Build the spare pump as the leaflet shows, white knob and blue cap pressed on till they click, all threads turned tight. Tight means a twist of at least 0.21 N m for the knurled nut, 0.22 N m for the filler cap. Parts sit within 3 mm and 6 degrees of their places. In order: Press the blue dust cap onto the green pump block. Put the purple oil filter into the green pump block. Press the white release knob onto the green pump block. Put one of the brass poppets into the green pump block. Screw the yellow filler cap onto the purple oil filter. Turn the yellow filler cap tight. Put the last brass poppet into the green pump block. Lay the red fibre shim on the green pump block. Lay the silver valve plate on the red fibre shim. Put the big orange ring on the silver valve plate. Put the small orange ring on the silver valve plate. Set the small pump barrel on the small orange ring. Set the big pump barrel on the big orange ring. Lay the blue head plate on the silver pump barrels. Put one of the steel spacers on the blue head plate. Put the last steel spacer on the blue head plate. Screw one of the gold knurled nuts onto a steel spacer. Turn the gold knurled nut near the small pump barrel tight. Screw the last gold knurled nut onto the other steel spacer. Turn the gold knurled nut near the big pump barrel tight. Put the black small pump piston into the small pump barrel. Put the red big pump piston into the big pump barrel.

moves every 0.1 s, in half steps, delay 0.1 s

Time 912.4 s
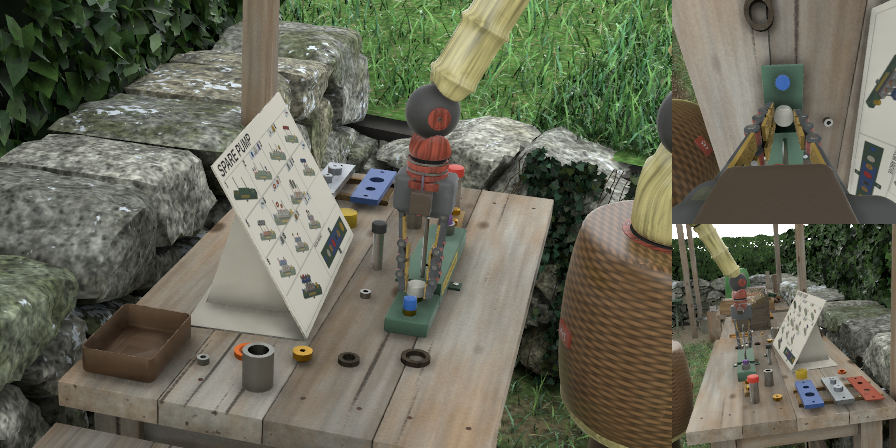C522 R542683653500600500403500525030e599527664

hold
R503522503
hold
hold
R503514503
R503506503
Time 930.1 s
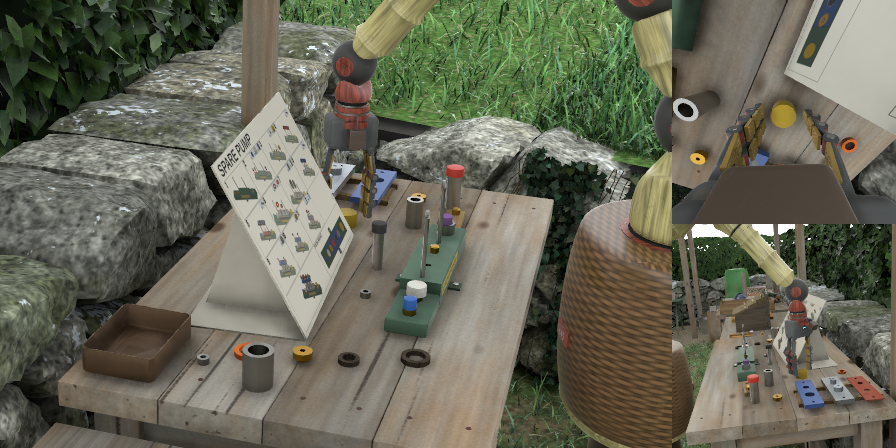C522 R514690744500600500404500473063e580545710

R501510498
hold
hold
R503496500500500500460
R504496498500500500460
R503496497500500500460
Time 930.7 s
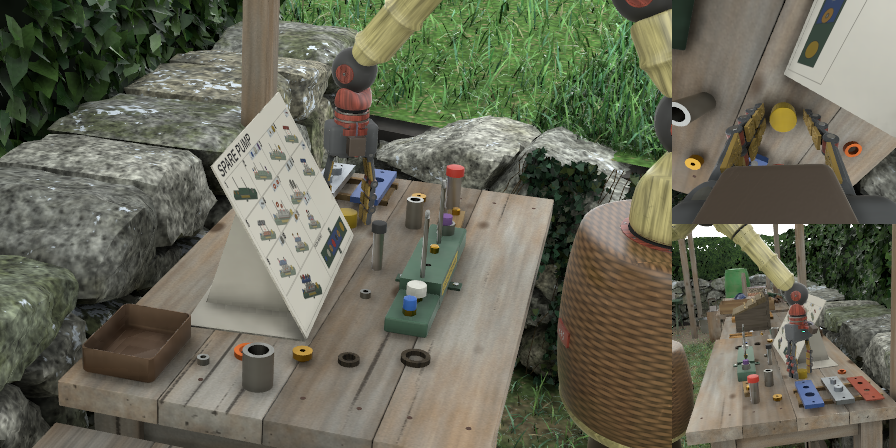C522 R514692744500600500404500473062e579547710

hold
R501496498500500500460
R503496500500500500460
R503496500500500500460
hold
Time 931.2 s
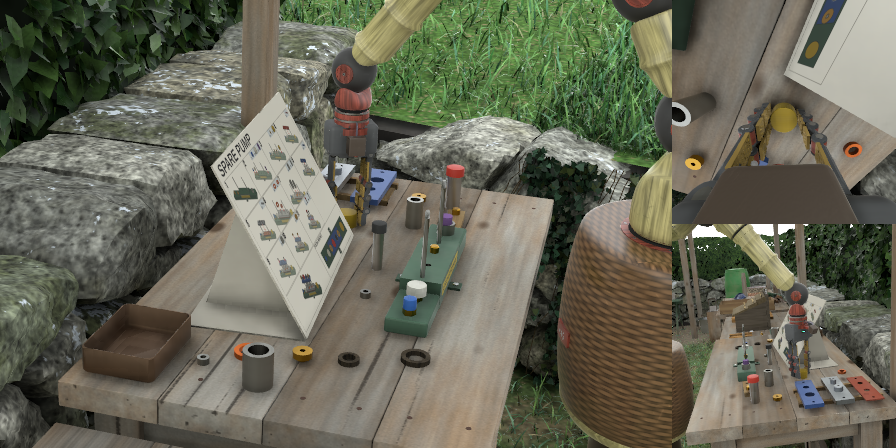C522 R514692744500600500404500473041e579547710

hold
hold
hold
hold
R501474498
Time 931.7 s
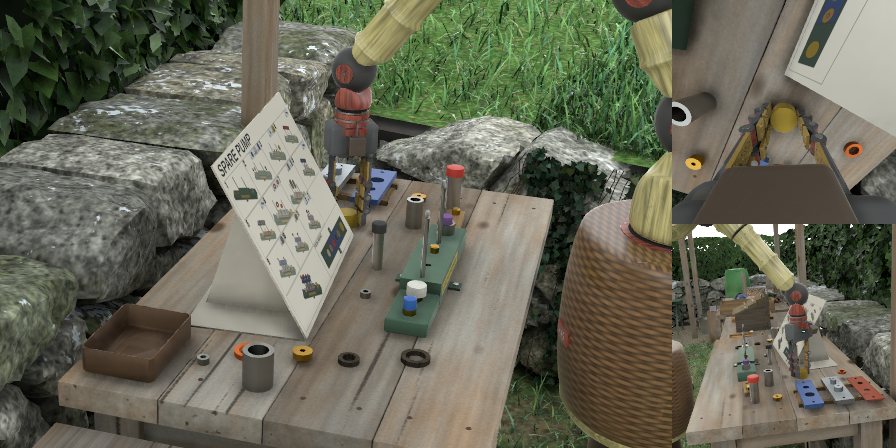C522 R514692744500600500404500473040e579547710

R503450497
R504434498
R509434495500498500500
R520442488500494500500
R536454478500488500500
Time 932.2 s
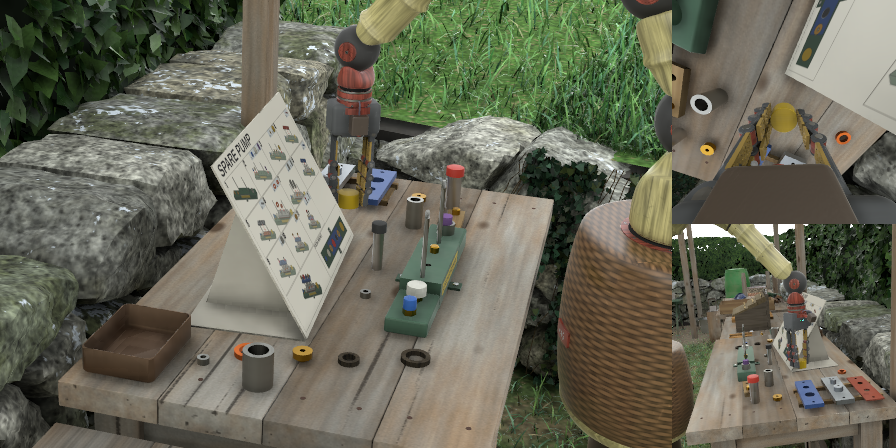C522 R515678743499600500404499472040e586538706

R555464467500482500500
R572470458500478497500
R582472453500474497500
R584472450498472499500
R584472450498472499500
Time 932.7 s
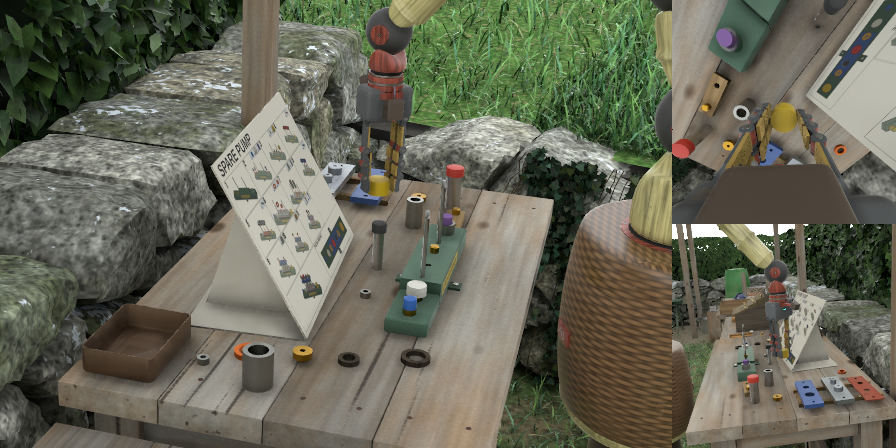C522 R532670733499600501411500454040e602526698

R583472451500472497500
R579474453500474497500
R572478458498476499500
R562492465498480499500
R548508472498484499500
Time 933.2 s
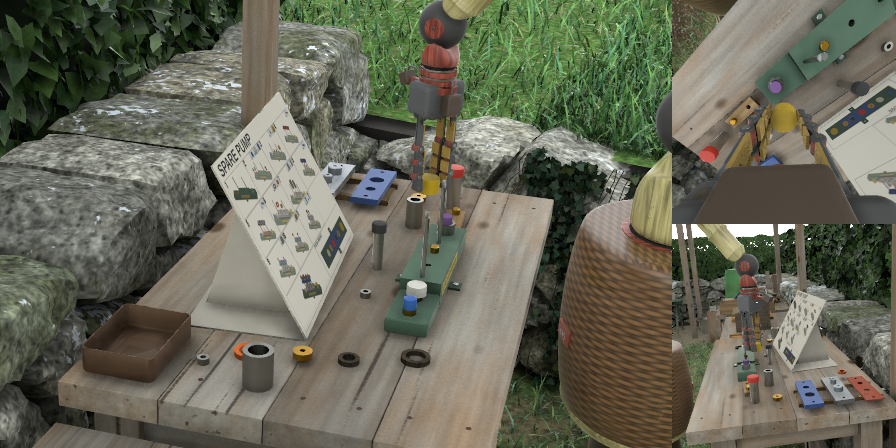C522 R553664721499600500425500434040e619518689

R531524481500490497500
R519530489500494500500
R508520496500498500500
hold
hold
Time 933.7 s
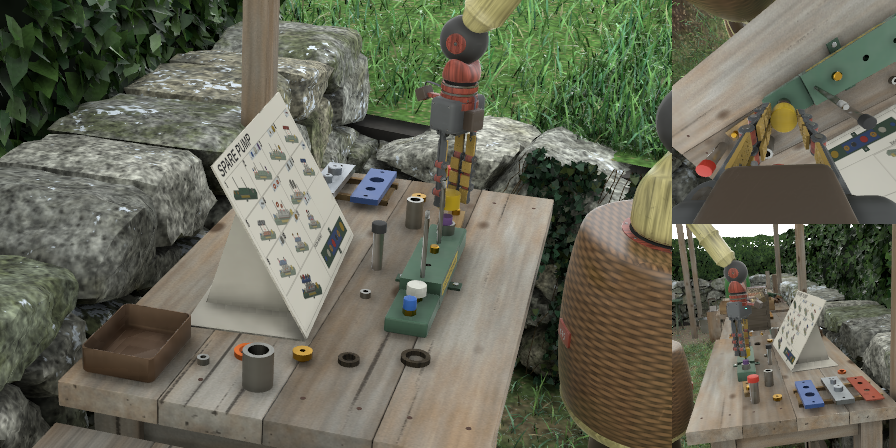C522 R559670718500600500430500429040e618519689

hold
R501504498
R501512498
R501514498
R501514498
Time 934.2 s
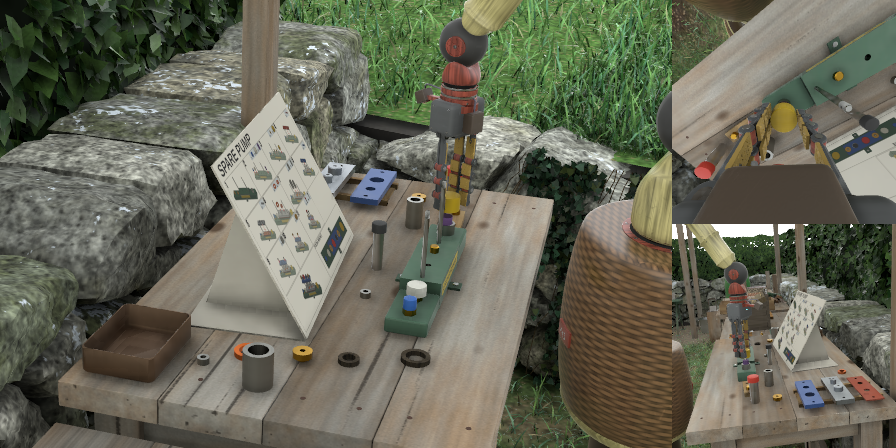C522 R559672718500600500430500429040e616520690

R501512498
R503510500
R504510498
R504512498
R501512498
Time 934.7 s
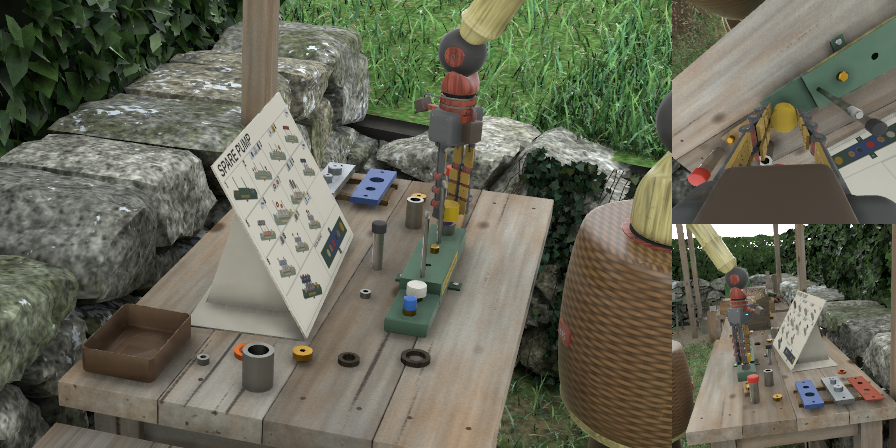C522 R559676717500600500430500429040e614522691

R501512498
R503510500
R503506500
R501502498
hold
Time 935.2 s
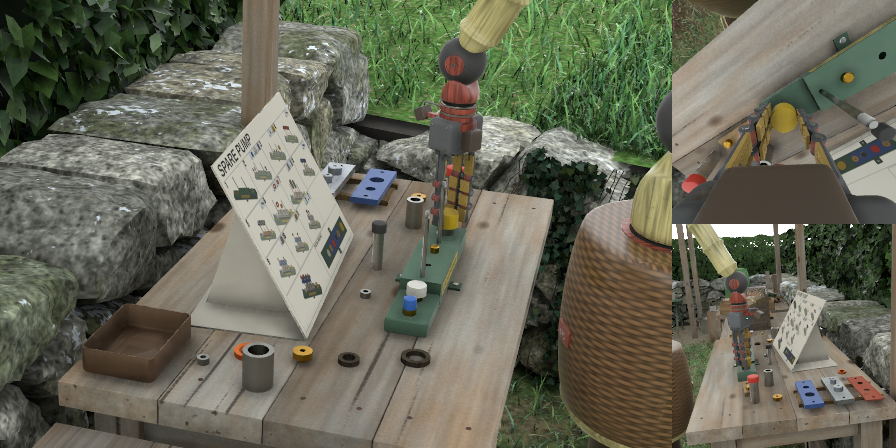C522 R559679718500600500430500429040e612523692

hold
R501502498500544500500
R501502498499588502500
R501502498499604502500
R503502500499606502500
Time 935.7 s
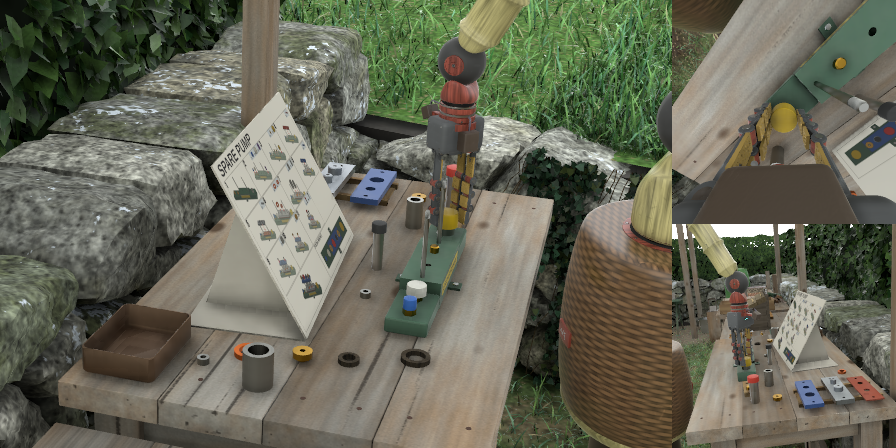C522 R559679717500600500407500463040e612523692

R504502498499608502500
R504502498499608502500
R504502498499608502500
R506502499499608502500
R507500498499608502500
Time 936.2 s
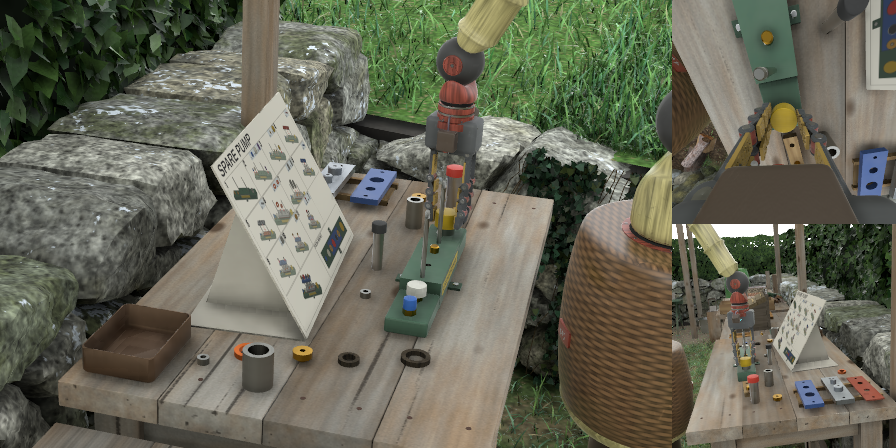C522 R558679718500600500419500558040e611523692

R507500498500608503500
R507500498500608500500
R508500496500608500500
R507500495500608500500
R507500495500608500500
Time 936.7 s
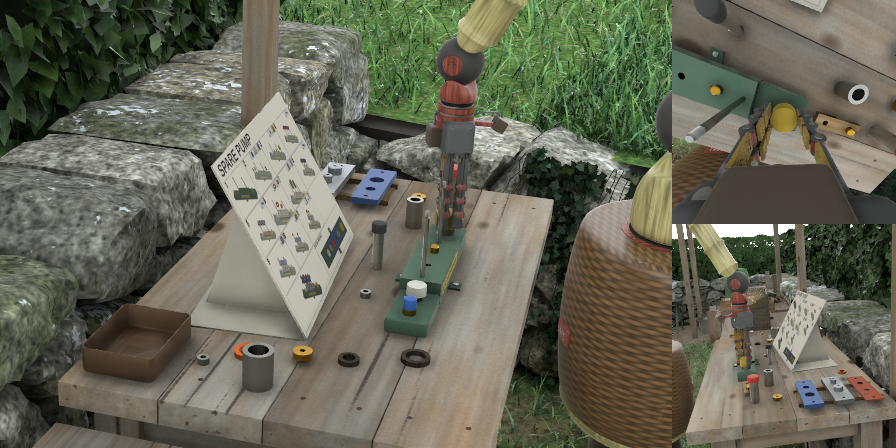C522 R558679718500600500504500600040e612523692

R507500495499608502500
R508500493499608502500
R506500492500608500500
R506500492499608502500
R506500492499608502500
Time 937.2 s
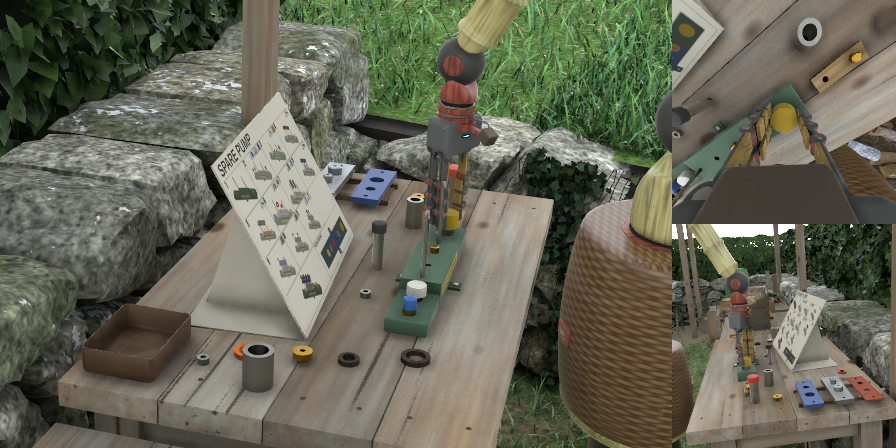C522 R559679718500600501586500550040e612523692

R505500491499606502500
R503500493499606502500
R503500493497608503500
R503500493497608503500
R503500493500608503500
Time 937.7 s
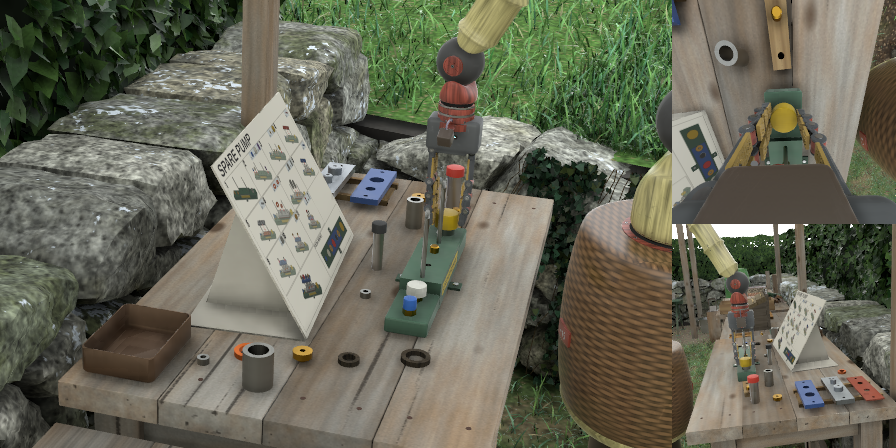C522 R559679718501600500589499455040e611523692

R501498493500608503500
R501498493500608503500
R501498493500608503500
R501498496502600504500
R501498496502564504500
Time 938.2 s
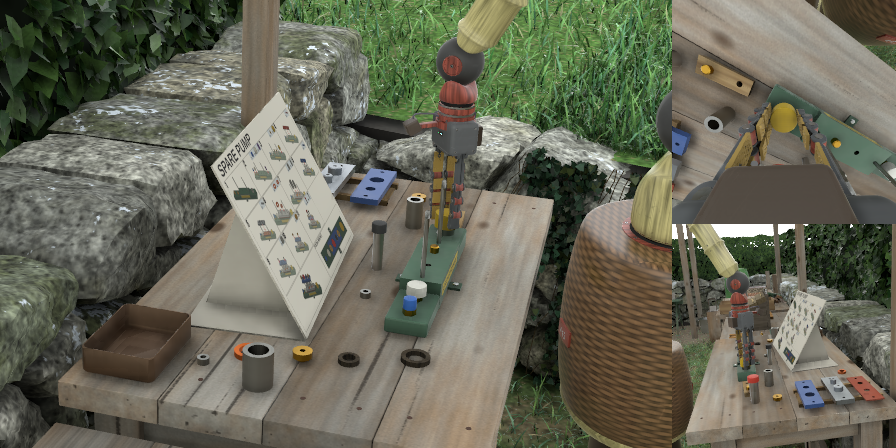C522 R559679718501600499511499401040e612524692

hold
hold
hold
R501498496502500501511
hold
hold
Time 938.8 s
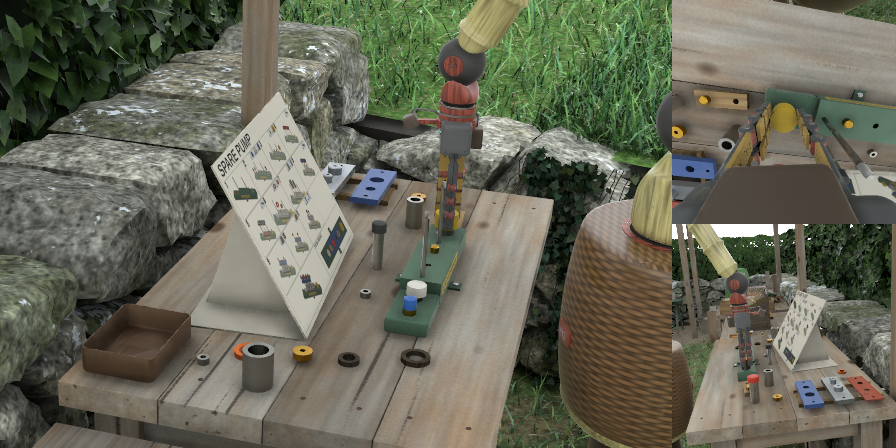C522 R559679718500600499493499400041e612524692

hold
hold
hold
R503496500500476500500
R503498500500432500500
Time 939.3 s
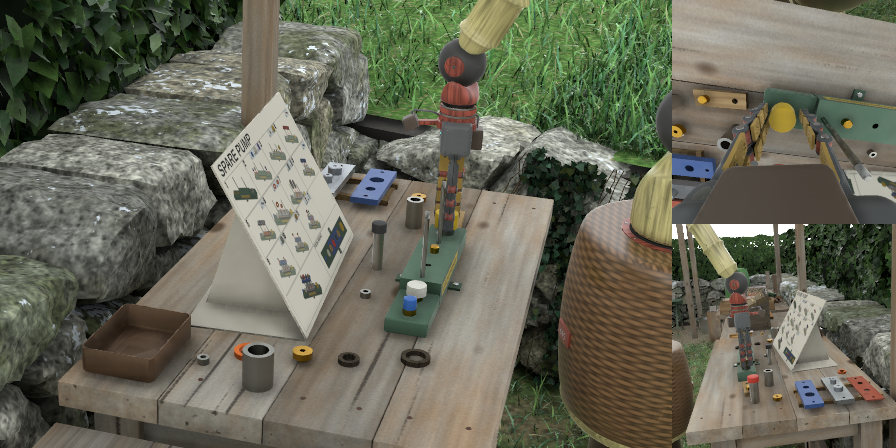C522 R559679717500600500500500400051e612523692

R500498500500400500500
R501496498500390500500
R501496498501390498500
R503496500501390498500
R503498500500388500500
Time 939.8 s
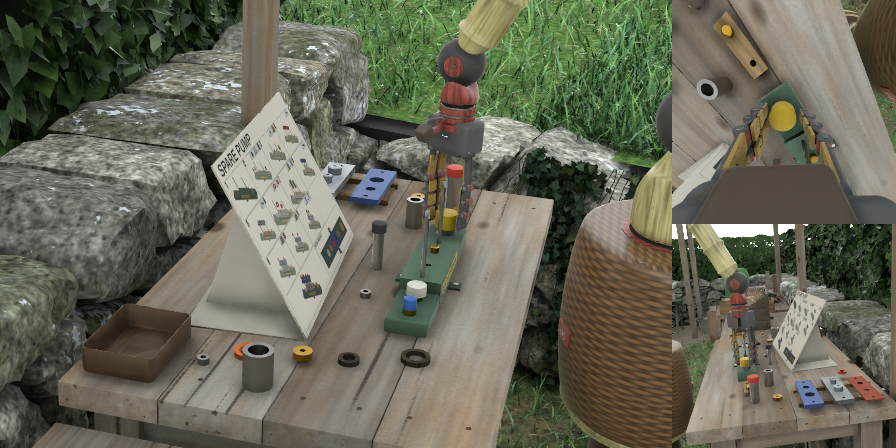C522 R559679717500600500583500445051e612524692

R503498500500388500500
R503498500500390500500
R501496498500390500500
R501496498500388500500
R501496498500388500500
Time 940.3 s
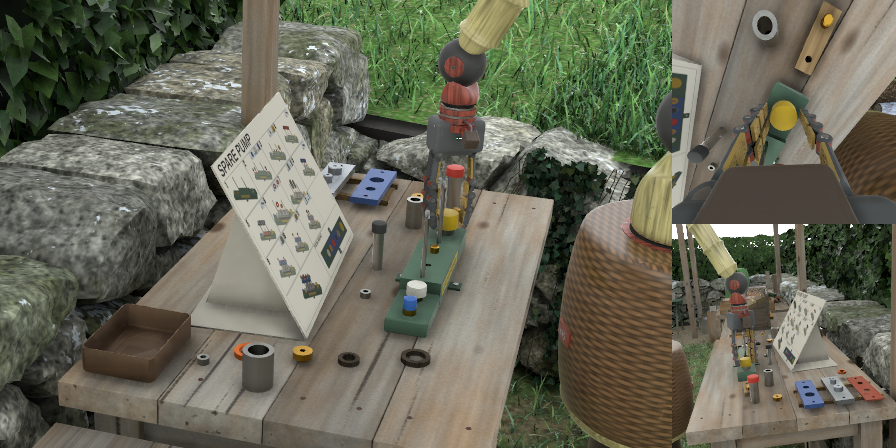C522 R559679717500600500589500545051e612523692

R503498500500390500500
R503498500501390498500
R503498500501390498500
R500496500500388500500
R500496500500388500500
